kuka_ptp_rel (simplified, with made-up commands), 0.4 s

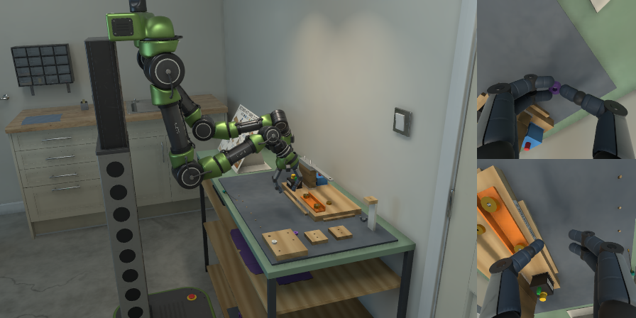R joints -6 2 110 -13 -75 -160, 531 -195 103, -1 0 -100, -97 24 1, 38, tips 0 -28 145, 12 27 147, -12 27 147. L joints -13 26 74 -33 -76 -124, 664 146 83, 0 0 -100, 75 67 0, 8, tips 0 13 129, 12 -11 131, -12 -13 131. Torso joints 705. Base. Camera -47 -1613 778, 24 91 -34, 96 -27 -3

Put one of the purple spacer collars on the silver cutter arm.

R: PTP_REL {A1 -0.03, A2 -0.05, A3 0.08, A4 -0.03, A5 -0.02, A6 0.02}
L: PTP_REL {A1 -6.77, A2 6.19, A3 -1.25, A4 0.28, A5 -4.38, A6 -2.14}
L: GRIP(0.0)
